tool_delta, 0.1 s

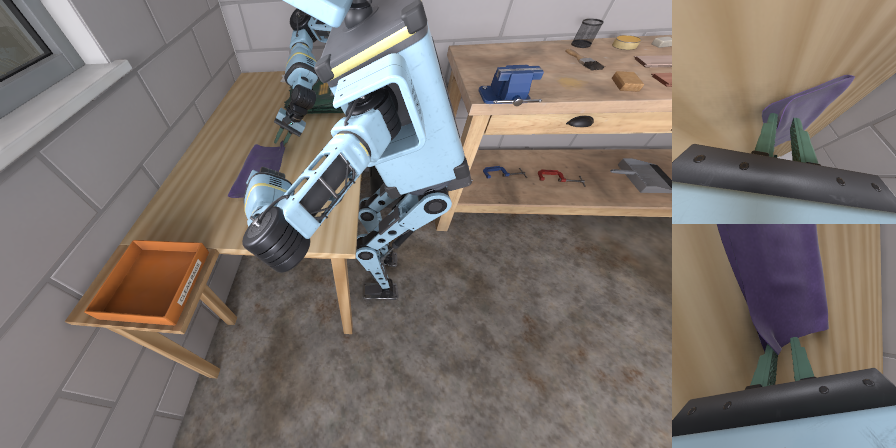R -281 653 982, -60 80 -10, -80 -59 9, 20. L -311 656 721, -40 66 63, -80 -59 10, 20. Base. Camera 1481, -6 77 63, 100 8 0

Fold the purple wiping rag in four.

R500492493502500500496 L501493492502500499496 B500500500
